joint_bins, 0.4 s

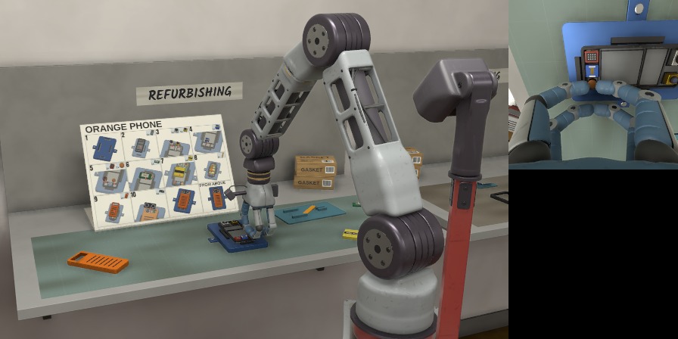R joints 46 24 118 0 38 13, 641 -344 21, 0 0 -100, 51 -86 1, 7, tips 18 -12 131, 18 11 132, -18 7 130, -18 -7 130. Torso joints 293. Base. Camera 437 1169 661, 14 -95 -29, -99 -14 1

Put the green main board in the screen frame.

133 116 133 126 123 139 41 128 122 128 128 133 128 128 137 129 128 119 129 128 128 128 128
